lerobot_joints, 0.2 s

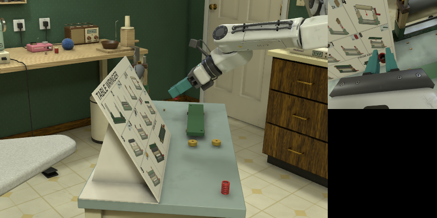R joints -116 85 105 122 -41 -37 132, 677 349 171, 75 26 -61, 33 -94 0, 19. Torso joints 450. Base. Camera 76 1376 517, 50 -80 -32, -84 -53 2
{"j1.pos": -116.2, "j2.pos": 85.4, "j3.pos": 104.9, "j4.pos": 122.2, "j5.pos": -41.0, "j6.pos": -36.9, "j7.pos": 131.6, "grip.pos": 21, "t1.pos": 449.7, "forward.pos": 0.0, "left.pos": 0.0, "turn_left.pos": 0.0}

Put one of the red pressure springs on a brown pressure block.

{"j1.pos": -109.2, "j2.pos": 85.5, "j3.pos": 98.4, "j4.pos": 121.2, "j5.pos": -43.1, "j6.pos": -45.3, "j7.pos": 128.2, "grip.pos": 6, "t1.pos": 449.3, "forward.pos": 0.0, "left.pos": -0.1, "turn_left.pos": 0.0}
